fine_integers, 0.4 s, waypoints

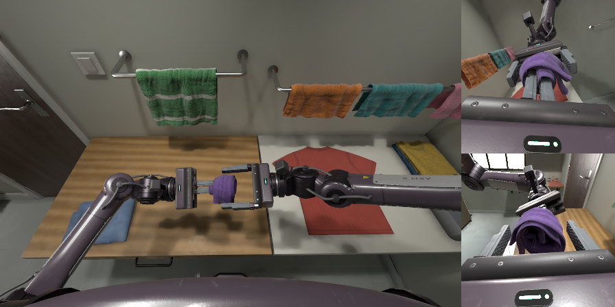R 372 13 1090, 0 99 -14, 99 1 11, 92. L 377 30 1088, -1 -99 14, -90 -5 -43, 4. Base. Head 0 52. Camera 130 0 1554, 61 0 -79, 0 -100 0
37242,1286,109033,-12546,-14000,-12167,9200,37739,2955,108843,8716,-14048,16137,378,0,0,0,17,9070

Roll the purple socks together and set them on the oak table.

37492,1071,109040,-11873,-14899,-12969,8400,37796,3011,108911,8722,-14043,16123,17,13,5,1,17,9054
